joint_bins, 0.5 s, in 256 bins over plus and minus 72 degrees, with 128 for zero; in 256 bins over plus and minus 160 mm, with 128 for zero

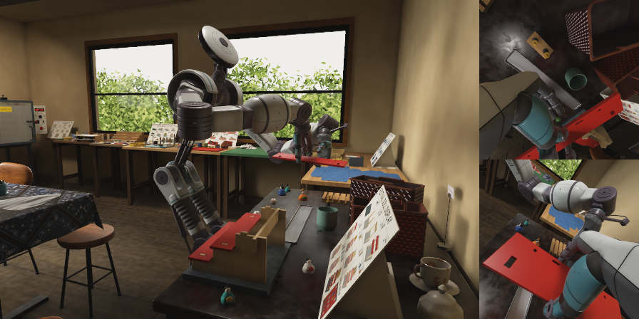R joints 87 61 -66 119 98 -59 -31, 592 -137 296, 4 8 -100, 15 98 9, 82, tips 22 6 153, 30 108 154, 6 109 155. L joints 63 25 -34 103 83 -90 132, 658 -61 297, -18 -98 -11, -2 -11 99, 24, tips 21 -36 153, 30 -80 155, 6 -80 154. Torso joints 468. Base. Camera 801 -1536 496, -34 93 -15, 94 34 1

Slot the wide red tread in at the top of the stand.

128 128 128 128 128 128 128 143 128 128 128 128 128 128 128 128 128 128 129 129 128 129 127 127 52 128 128 128 128 128 128 128 128 128 128 128 128 128
